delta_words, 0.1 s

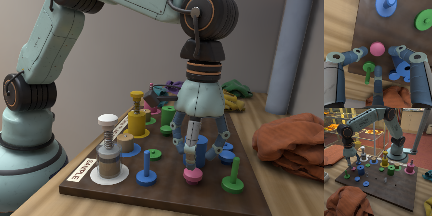R 73 215 376, 0 100 1, 32 -1 95, 47, tips 0 -31 146, 28 16 147, -27 16 147. Base. Camera 297, 1 31 95, 100 -4 0

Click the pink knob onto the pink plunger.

R down 13 near 1 tipaway 0 close 1t500500500i500500500m500500500 B500500500
